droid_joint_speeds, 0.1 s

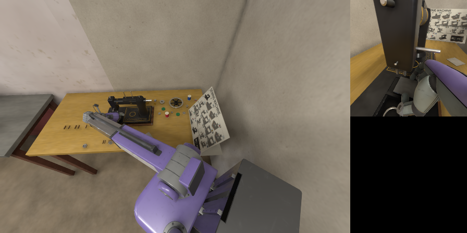R joints -2 74 250 -47 -93 163, 739 -145 842, 34 -47 -81, -80 -60 1, 17, tips 18 21 106, 17 73 105, 7 32 70, -8 29 64, -17 30 56. Torso joints 697. Base. Head -55 53. Camera -1 110 1669, 34 -49 -80, -82 -57 0

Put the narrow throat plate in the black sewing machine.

[0.06, -0.02, 0.027, -0.02, 0.06, -0.02, 0.98, 0.000, 0.000, 0.000, 0.000, 0.000, 0.000, 0.000, 0.000, 0.000, 0.000, 0.000, 0.000, 0.000, 0.000, 0.000, 0.000, 0.000, 0.000, 0.00, 0.00, 0.00]
